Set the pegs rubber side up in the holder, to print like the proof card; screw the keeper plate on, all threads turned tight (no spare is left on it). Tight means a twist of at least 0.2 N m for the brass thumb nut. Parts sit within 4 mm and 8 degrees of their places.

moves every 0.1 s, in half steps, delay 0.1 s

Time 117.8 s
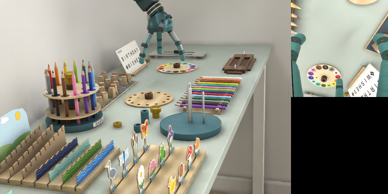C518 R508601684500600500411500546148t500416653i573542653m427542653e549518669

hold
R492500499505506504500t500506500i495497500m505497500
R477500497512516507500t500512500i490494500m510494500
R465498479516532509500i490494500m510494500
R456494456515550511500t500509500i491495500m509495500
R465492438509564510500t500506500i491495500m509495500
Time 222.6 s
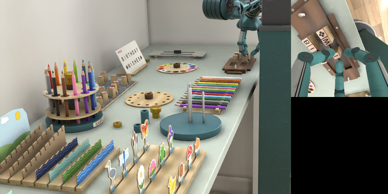C518 R596612729494600502521503402024t500479652i518510652m482510652e558556663

R470484488500482500500
R448494478500470500500
R428496470501460498500
R410498462503450499500
R395498456502442501500
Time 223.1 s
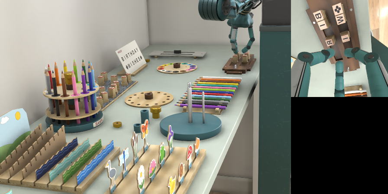C518 R586609725494600501540503408024t500479652i518510652m482510652e554556658

R389498454502440501500
R389498454502438501500
R391500455502438501500
R389502454500438500500
R387502453500436500500
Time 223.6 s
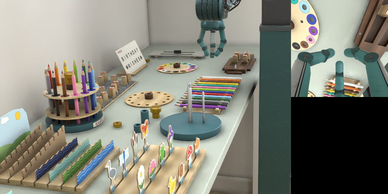C518 R555608712496600500585504447024t500479652i518510652m482510652e549553642

R389502454502436501500
R388502456502438501500
R388502456502438501500
R388502456502438501500
R387504455502438501500
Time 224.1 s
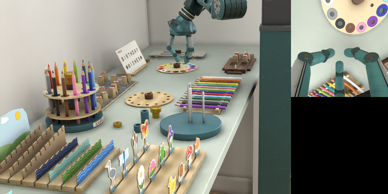C518 R527609700498600499600502501024t500479652i518510652m482510652e564552637

R385504454500438500500
R385506454499438502500
R385506454499438502500
R387504455500438500500
R392504457500442500500
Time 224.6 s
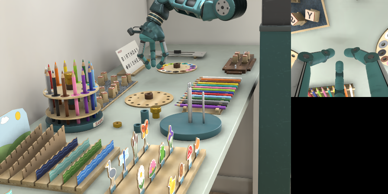C518 R498610687500600500584501555024t500479652i518510652m482510652e566555654

R401506463499448502500
R416506467499456502500
R431504473500464500500
R452504480500474500500
R466504488500482500500
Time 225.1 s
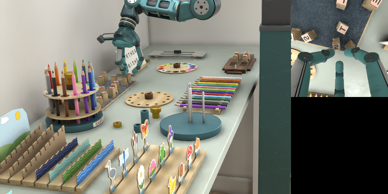C518 R476612678500600501554499584024t500479652i518510652m482510652e548555666

R483502495499490502500
R494500498
hold
hold
R501510503498500499500t500498500i502501500m498501500
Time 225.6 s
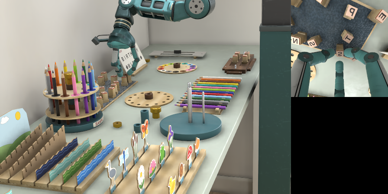C518 R473612677500600500549500587024t500479652i518510652m482510652e543555668

R501520503498498499500
R499522502
R500516500
hold
hold
